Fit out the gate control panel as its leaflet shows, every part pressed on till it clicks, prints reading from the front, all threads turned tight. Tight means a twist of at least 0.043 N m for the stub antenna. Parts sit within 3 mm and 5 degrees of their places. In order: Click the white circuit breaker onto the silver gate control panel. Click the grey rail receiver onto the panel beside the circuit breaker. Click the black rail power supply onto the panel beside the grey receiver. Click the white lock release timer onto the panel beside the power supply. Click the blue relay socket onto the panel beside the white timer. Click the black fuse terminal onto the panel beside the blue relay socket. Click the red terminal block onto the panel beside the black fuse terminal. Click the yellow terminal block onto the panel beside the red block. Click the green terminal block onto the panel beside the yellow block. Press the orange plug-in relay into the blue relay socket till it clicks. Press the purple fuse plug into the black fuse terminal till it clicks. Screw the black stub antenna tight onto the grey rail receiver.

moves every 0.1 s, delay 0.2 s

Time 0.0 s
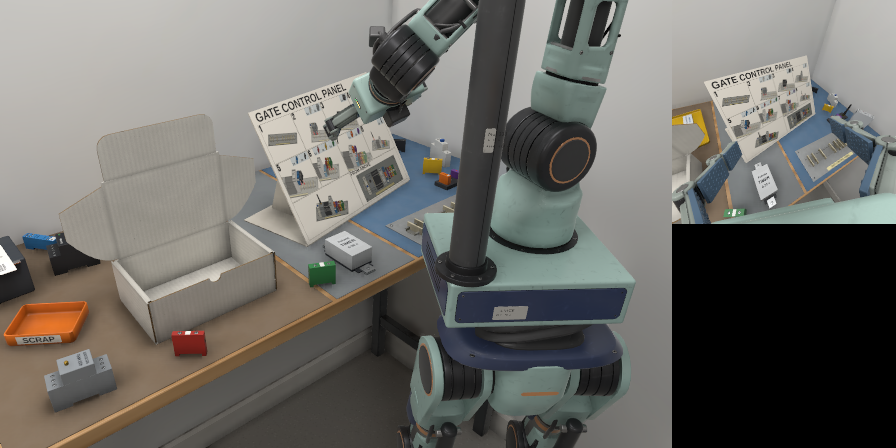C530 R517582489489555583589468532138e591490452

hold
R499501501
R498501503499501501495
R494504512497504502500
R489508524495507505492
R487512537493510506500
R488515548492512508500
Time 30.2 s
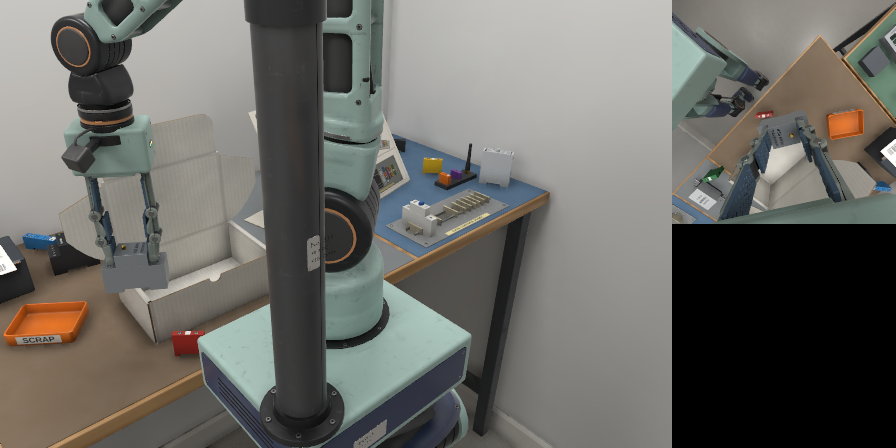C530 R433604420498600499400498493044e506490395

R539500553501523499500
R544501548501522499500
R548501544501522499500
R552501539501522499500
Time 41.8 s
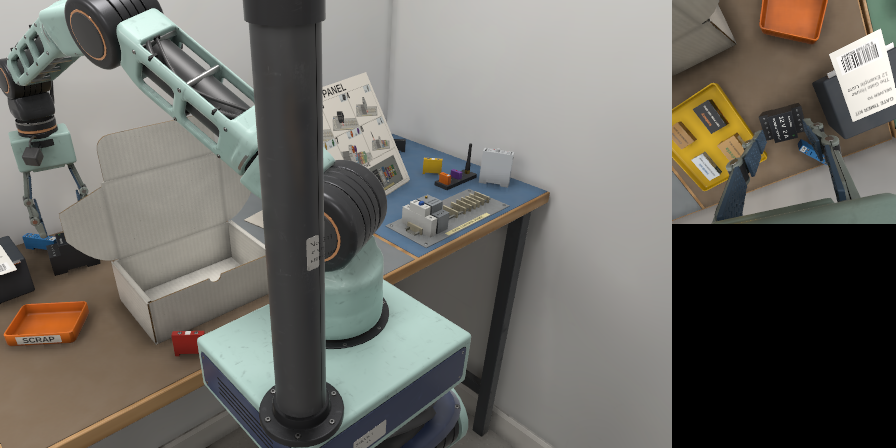C530 R370632482500600500414500448066e433532430

R501515501501500500492
R500511500
R499505500
R500502500
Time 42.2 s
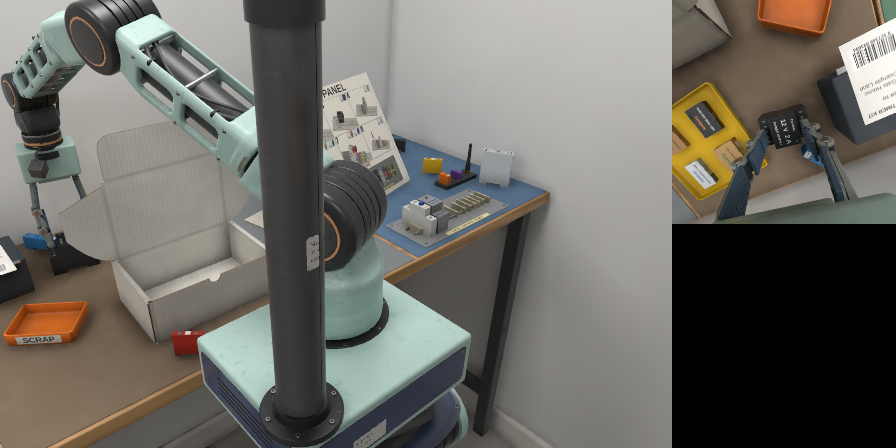C530 R370639483500600500414500449057e432534431

hold
hold
R500499500500500500476
hold
hold
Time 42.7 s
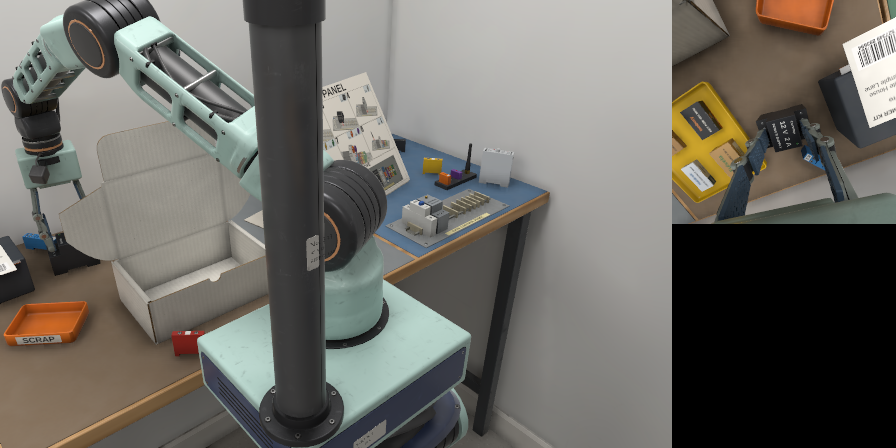C530 R370640483500600500414500449057e432534431

hold
hold
hold
hold
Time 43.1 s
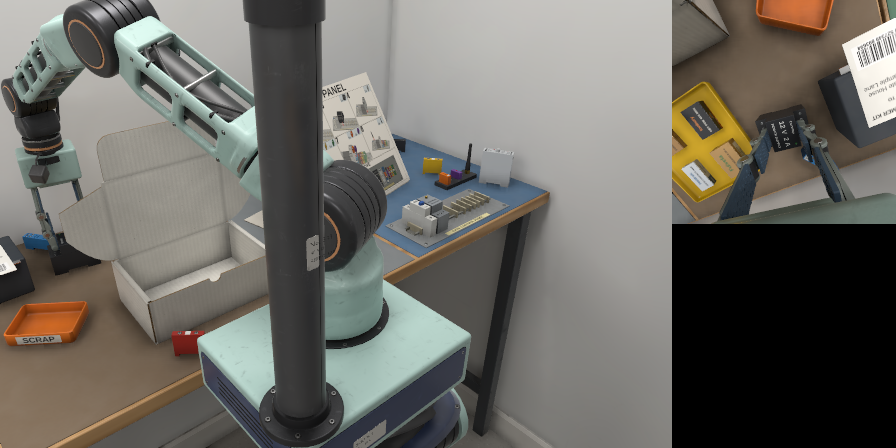C530 R370640483500600500414500449044e432534431

hold
hold
R500497500
R500490500
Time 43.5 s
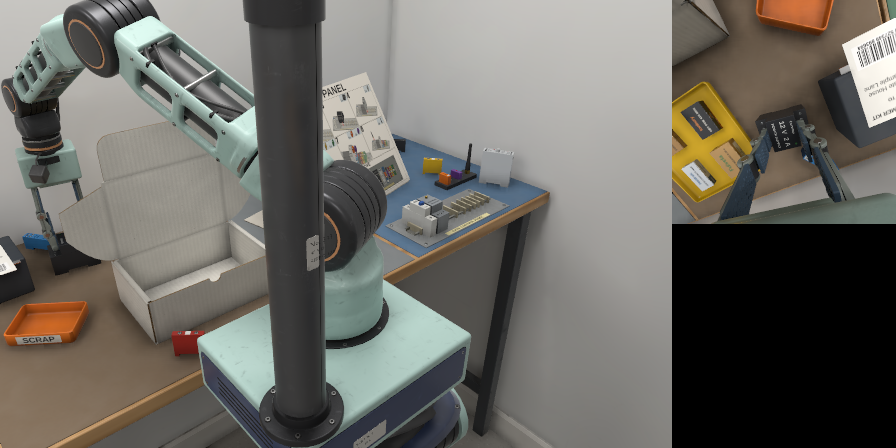C530 R370640483500600500414500449044e432534431

R501481500
R503468500500501500500
R507456502500503500500
R517445504500507500500
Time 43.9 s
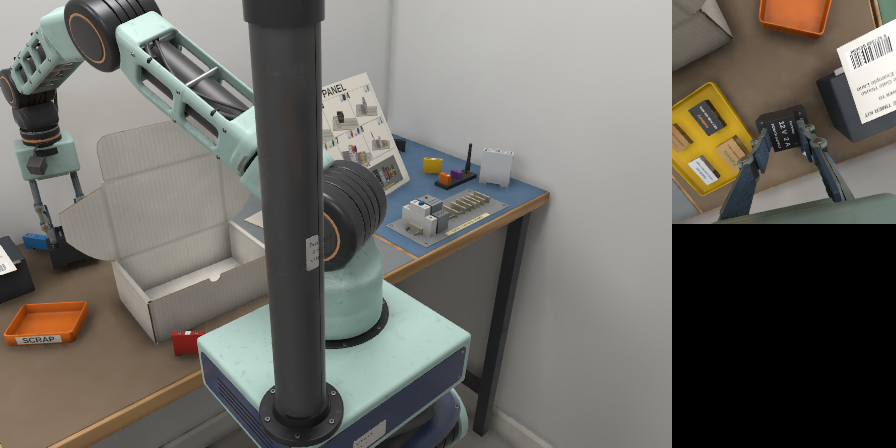C530 R371632483500600500414500449044e434531430

R528439507499511500500
R537437508499513500500e526468489
R541437509500515500500
R543438509500516499500
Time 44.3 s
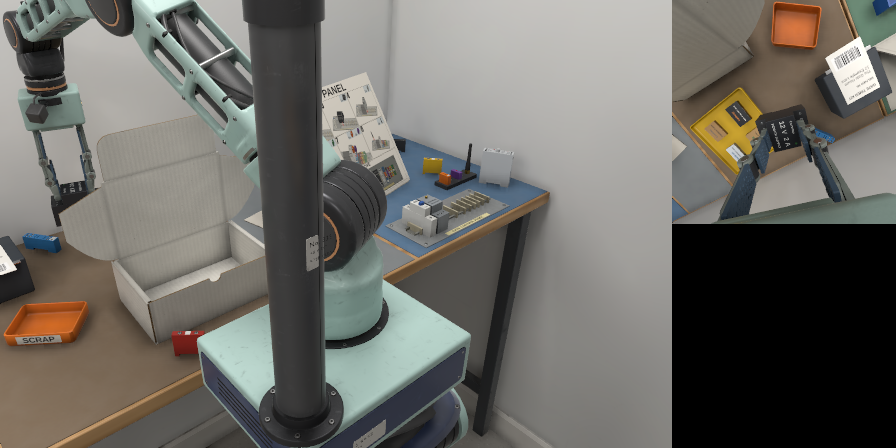C530 R382607486499600500407499462044e444518426

R546438511500517499500
R546441511499518499500
R547440511499518499500
R547440511500517500500
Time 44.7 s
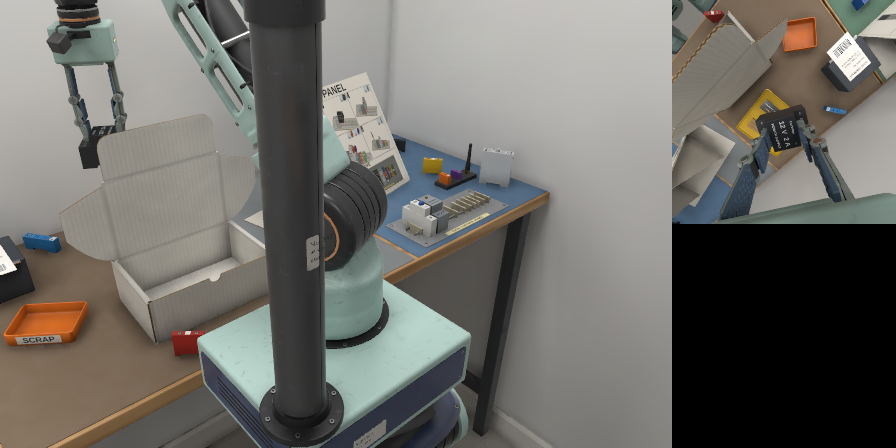C530 R401581490499600500401499486044e457506422

R546440511500517500500
R547442511500518499500
R548447511500519499500
R553464512500521499500
